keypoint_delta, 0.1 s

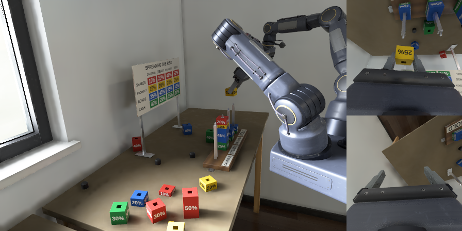R 528 169 1436, -11 99 13, -76 0 -65, 110. L 289 243 1200, -45 82 35, -61 0 -79, 44. Base. Camera 493, -2 29 96, 100 6 0

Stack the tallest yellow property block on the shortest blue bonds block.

L518518510501499488474500479 B500500500
